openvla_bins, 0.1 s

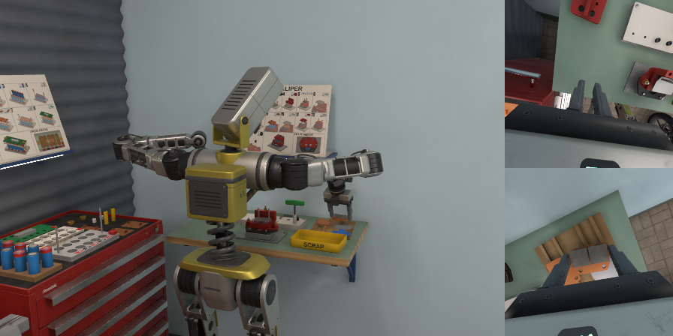R 373 200 2039, 20 86 46, 84 9 -53, 71. L -200 84 1984, 6 94 32, 93 6 -37, 17. Base. Camera 651, -1 -98 -20

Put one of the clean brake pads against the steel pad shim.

116 126 117 129 157 131 142 128 128 128 128 128 128 39 128 128 128
